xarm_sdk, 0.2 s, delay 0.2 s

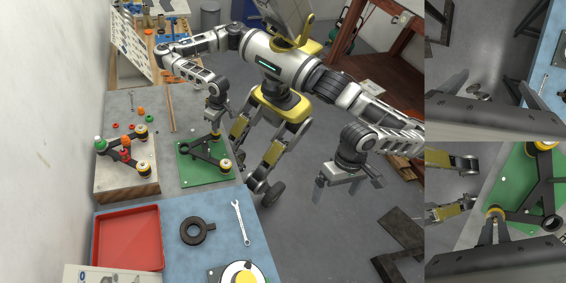R 303 -55 101, 0 0 -100, 98 21 0, 11. L 303 434 208, 13 22 -97, 87 -50 0, 110. Base. Camera 793 411 836, -45 -44 -78, -73 68 3
right.set_servo_cartesian([303.5, -55.0, 101.5, -179.9, -0.1, 102.1])
right.set_gripper_position(88)
left.set_servo_cartesian([302.8, 434.1, 208.1, -180.0, -14.8, 60.0])
left.set_gripper_position(850)
base.move(0.0, 0.0, 0.0)

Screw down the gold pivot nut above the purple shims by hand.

right.set_servo_cartesian([304.2, -54.4, 101.5, -179.8, 0.0, 52.6])
right.set_gripper_position(2)
base.move(-0.2, 0.0, 0.0)
